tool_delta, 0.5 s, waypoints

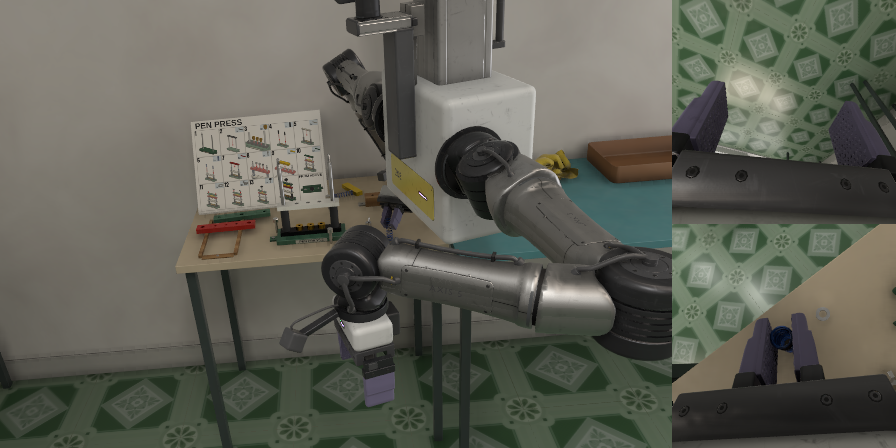R 85 815 1615, -37 61 -70, -88 0 47, 17. L -5 578 701, 0 100 0, -30 0 95, 94. Base. Camera 1628, -4 45 89, 100 8 0

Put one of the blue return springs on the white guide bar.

R635547406554500458483 B500500500
